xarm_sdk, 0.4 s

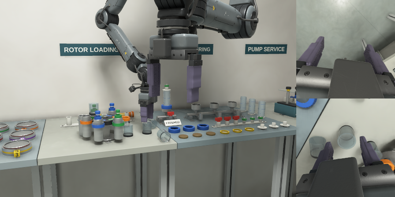R 56 -214 76, 0 0 -100, 93 36 0, 63. L 505 294 301, 0 0 -100, 0 -100 0, 94. Base. Camera 957 655 394, -71 -68 -18, -69 72 0
right.set_servo_cartesian([56.4, -214.2, 76.2, -179.9, 0.3, 110.9])
right.set_gripper_position(568)
left.set_servo_cartesian([504.8, 294.3, 300.8, -180.0, 0.0, 0.0])
left.set_gripper_position(850)
base.move(0.0, 0.0, 0.0)

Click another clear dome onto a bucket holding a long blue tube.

right.set_servo_cartesian([58.8, -214.3, 54.3, -180.3, 0.0, 111.4])
left.set_servo_cartesian([504.9, 294.4, 300.8, -180.0, 0.0, 0.0])
